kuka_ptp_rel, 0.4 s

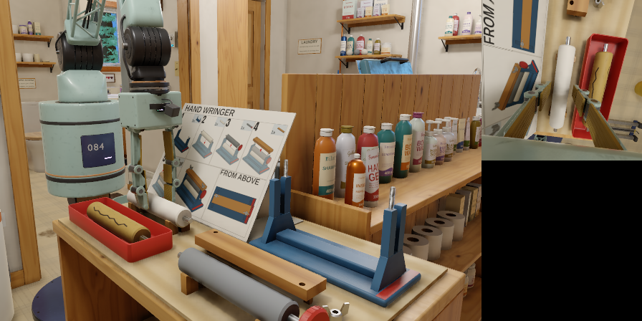R joints 10 47 114 1 17 -11, 731 -122 78, 3 0 -100, 0 -100 0, 60. Torso joints 206. Camera 1519 -586 358, -71 67 -21, 68 73 0

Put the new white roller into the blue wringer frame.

PTP_REL {A1 0.05, A2 1.07, A3 -0.35, A4 0.08, A5 -0.42, A6 -0.14}
GRIP(30.0)
